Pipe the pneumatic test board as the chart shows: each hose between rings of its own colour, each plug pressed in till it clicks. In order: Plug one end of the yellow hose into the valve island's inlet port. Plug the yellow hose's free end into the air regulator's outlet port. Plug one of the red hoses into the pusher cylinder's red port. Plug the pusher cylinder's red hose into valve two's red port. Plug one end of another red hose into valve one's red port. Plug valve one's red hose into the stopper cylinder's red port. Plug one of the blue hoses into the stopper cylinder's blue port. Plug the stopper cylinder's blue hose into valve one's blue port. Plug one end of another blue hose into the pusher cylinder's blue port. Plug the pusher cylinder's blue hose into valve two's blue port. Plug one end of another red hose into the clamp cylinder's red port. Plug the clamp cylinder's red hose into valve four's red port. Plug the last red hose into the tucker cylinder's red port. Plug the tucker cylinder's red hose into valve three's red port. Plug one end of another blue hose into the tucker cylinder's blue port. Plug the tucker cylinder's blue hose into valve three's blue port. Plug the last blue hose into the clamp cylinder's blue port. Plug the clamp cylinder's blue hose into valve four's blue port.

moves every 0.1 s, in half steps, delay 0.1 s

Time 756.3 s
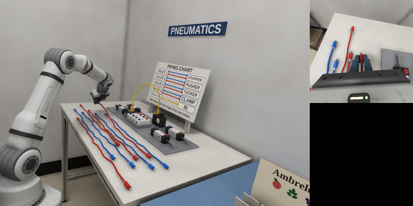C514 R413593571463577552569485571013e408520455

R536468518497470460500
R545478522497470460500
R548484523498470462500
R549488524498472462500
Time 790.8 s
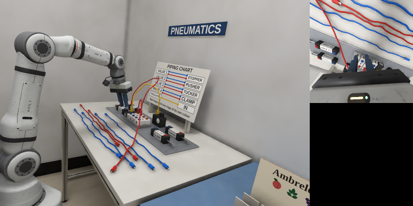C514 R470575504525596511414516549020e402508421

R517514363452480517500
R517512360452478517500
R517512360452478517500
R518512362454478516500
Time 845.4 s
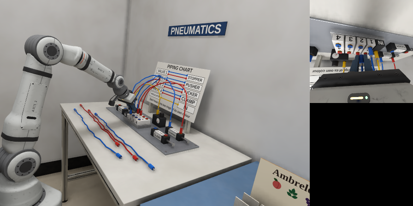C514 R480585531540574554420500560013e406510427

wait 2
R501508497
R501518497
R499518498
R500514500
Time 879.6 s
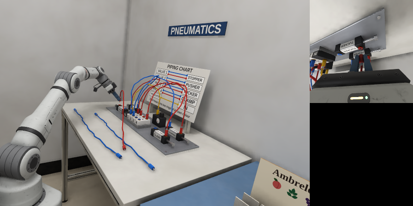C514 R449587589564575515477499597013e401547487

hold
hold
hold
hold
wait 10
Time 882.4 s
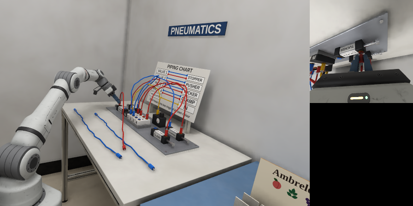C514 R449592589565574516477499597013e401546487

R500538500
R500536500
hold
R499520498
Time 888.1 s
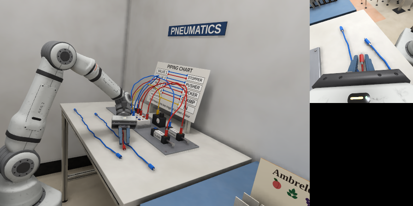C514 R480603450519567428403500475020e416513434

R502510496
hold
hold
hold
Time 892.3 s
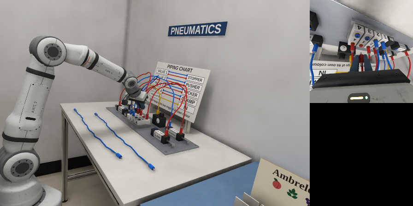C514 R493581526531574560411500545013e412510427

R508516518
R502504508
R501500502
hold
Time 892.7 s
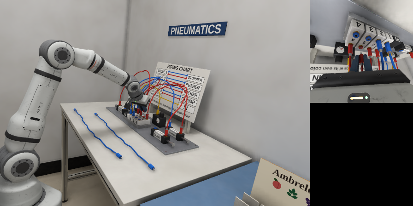C514 R495585531531574560411500545013e416512431

hold
hold
hold
R500500500
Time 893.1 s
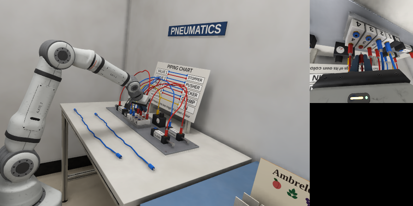C514 R495585530531574560411500545013e416512431

hold
R500502500
R500510500
R500518500
R501518502
R500514500
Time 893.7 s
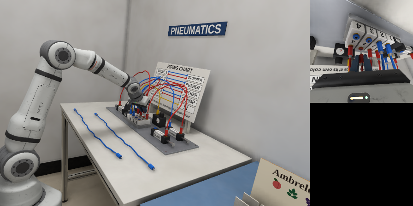C514 R495587531531574560411500545013e416513432

R500514500
R500516500
R500520500
R500528500
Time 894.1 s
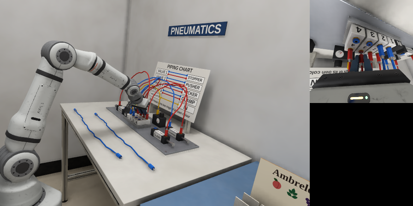C514 R495590531531574560411500545013e417513433

R500532500
R500536500
R501534502
hold
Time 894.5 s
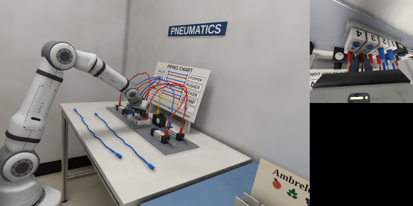C514 R495592531532572562411501545013e417513433

R500520500
R500512500
R500506500
R500500500
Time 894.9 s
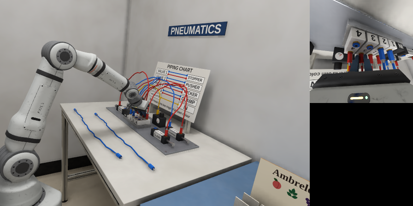C514 R495592531531573561411501545013e417513433

hold
hold
hold
hold
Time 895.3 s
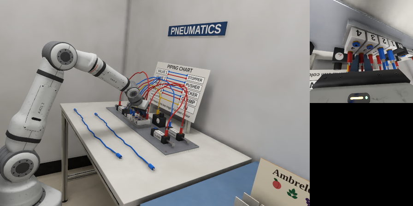C514 R495592531531574560411500545013e417513433

hold
R500502500
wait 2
R500502500500500500510
R500502500500500500507
hold
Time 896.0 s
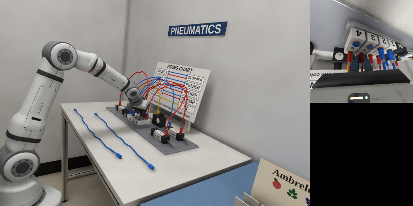C514 R495592531531574560411500545013e417513433

hold
R496492493
R490482478
R482472462499506505500
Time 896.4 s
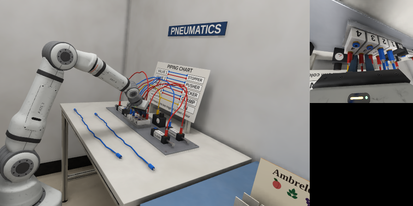C514 R495592531531574560411500545020e417513433

R477466453497514515500
R469470460497522527500
R458478476497528534500
R449488495497532539500
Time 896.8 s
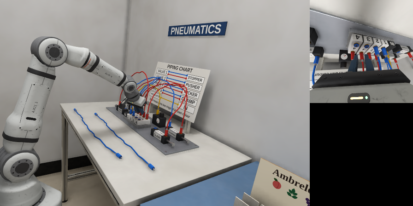C514 R491586522529577557414494551020e411510426

R445496509497534539500
R445500516497532539500
R444502519497532539500
R445502521498532540500
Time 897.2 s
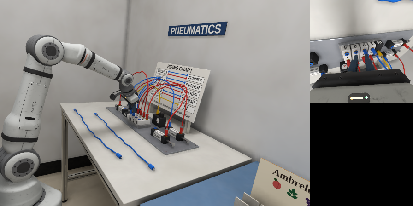C514 R478584523518585550437471572020e408510426

R447500520498534540500
R447502520498534540500
R445502521497532539500
R445502521497532539500
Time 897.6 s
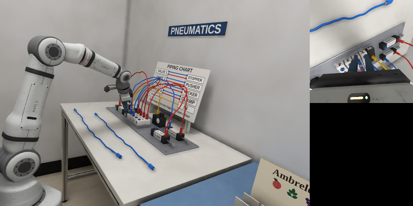C514 R466584527505589546469458585020e409510428

R445500521498532540500
R445500521498532540500
R447502520497532539500
R447502520497532539500
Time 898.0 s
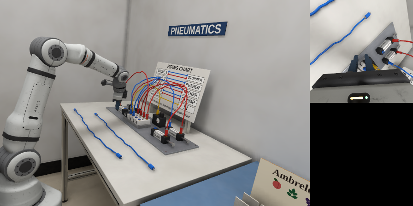C514 R454585532489589545503455589020e409511431

R445500521497532539500
R445500521498532540500
R447502520498532540500
R447502520497532539500
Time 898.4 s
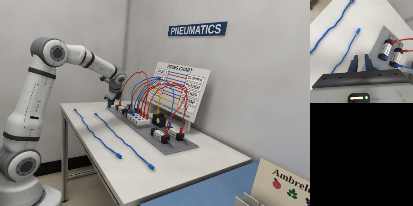C514 R444585536477585547533462586020e408511432

R447502520497534539500
R447504520499534538500
R448512519499532538500
R460524514499530538500
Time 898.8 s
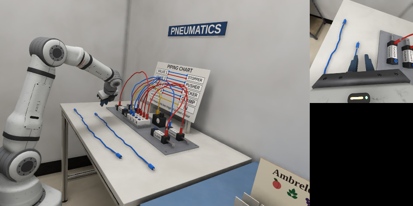C514 R432586540466578553564477574020e407511433

R477540509498530536500
R491544505497522527500
R498538501498510513500
R502526499
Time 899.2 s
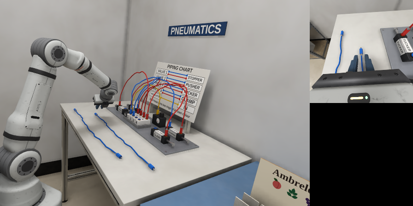C514 R425592543460568561582498557020e408512435

hold
R500502500502500499500
hold
R500500500500500500500
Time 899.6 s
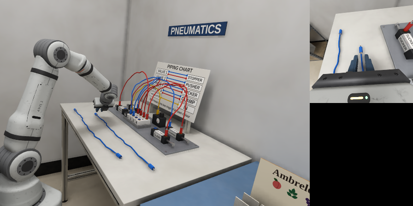C514 R425597543459567562583500555020e409512436

R495504508
R485508518500498500500
R476514530
R470522539500496500500
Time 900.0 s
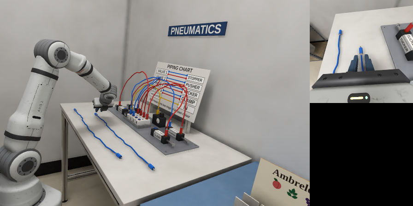C514 R424598545459567562583500555020e409513438

R471526538
R480528528
R489526516
R493522509
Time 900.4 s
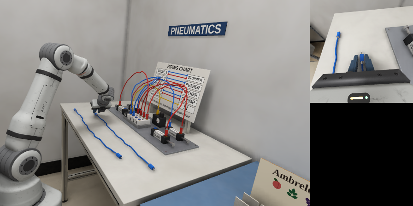C514 R418602552458567561582500557020e410515445

R496516505
hold
hold
hold
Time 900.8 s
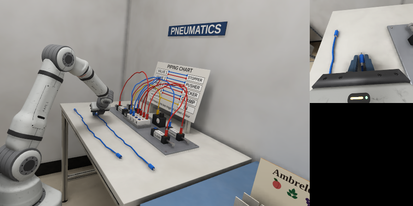C514 R417607554458567561582500557020e410516447

hold
R500500500500500500480
hold
hold
hold
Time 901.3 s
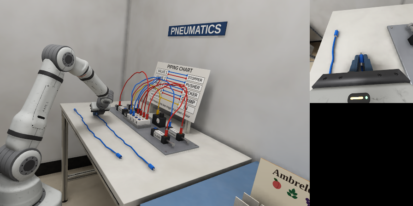C514 R417607554458567561582500557014e410516447

R500496500
R500476500499498498500
R499454498498494492500
R499444498492486479500
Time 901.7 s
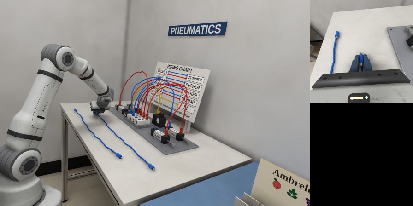C514 R417603554458568560582499558013e410516446

R499446498487478466500
R504448502486476460500
R512448505485476458500
R526458508485476458500
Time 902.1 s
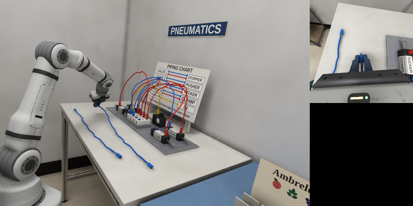C514 R417593554466580549572488569013e406514443

R535466512485474458500
R544474516485474458500
R548480518484476456500
R548486518485476458500
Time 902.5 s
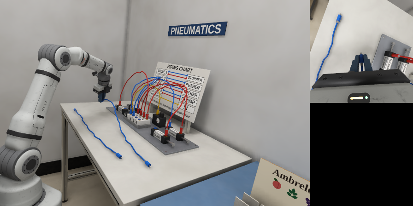C514 R426585557489594532549477584013e405516449

R548490518486474457500
R550492517486474457500
R551492519485476458500
R551492519485476458500
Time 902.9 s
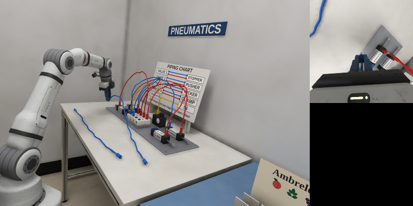C514 R436582560511597522527476593013e406521457

R551492519484474456500
R551490519486474457500
R551492519486476457500
R551496519486476457500
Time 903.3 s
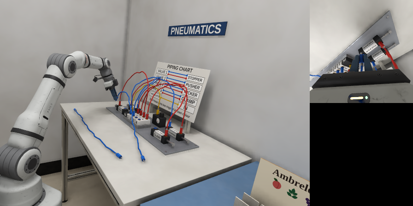C514 R448580565540590515499484599013e405525464

R550502517485476458500
R542518512487480466500
R534532510492484475500
R527534507496490486500
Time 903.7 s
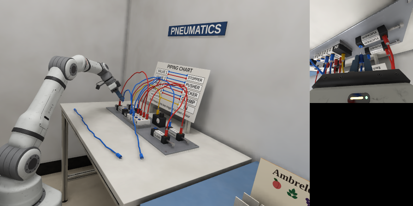C514 R458582568561578514480498598013e404528468

R521528504
R510516501
R503504501
hold
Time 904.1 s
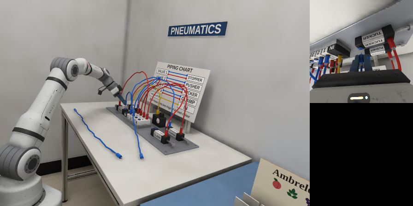C514 R462588569564576516477500597013e405529470

hold
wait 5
R499500498499500498500
hold
hold
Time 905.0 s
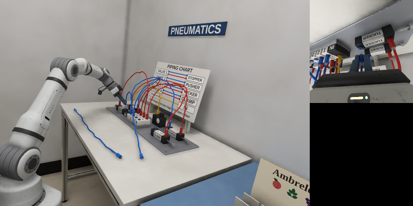C514 R462588569564575515477500597013e405529470

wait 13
R503506501
R503512501
R502514499
R500512500
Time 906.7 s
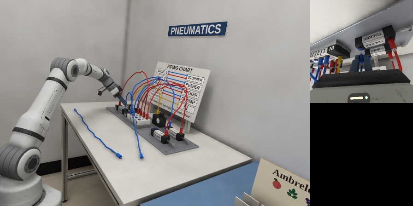C514 R462589569564575515477500597013e406530470

R500512500
R500516500
R500518500
R500526500
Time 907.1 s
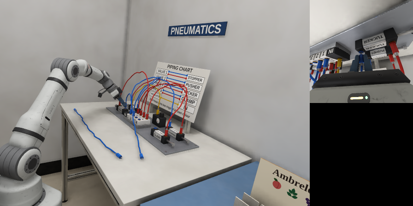C514 R462591569564575515477500597013e406530471

R500532500
R500534500
R500534500
R500524500
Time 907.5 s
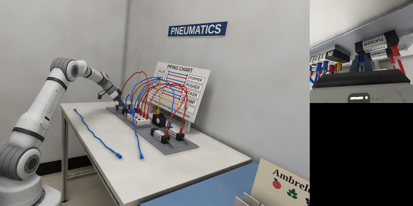C514 R462594569565574516477499597013e405530471

R500518500
R500510500
R500504500
R500498500
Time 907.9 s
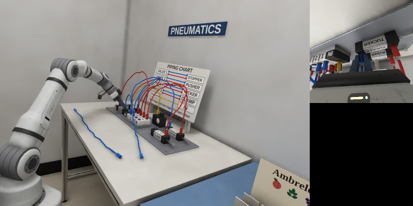C514 R462594569565574516477500597013e405530471

hold
hold
hold
R500498500500500500510
R500498500500500500507
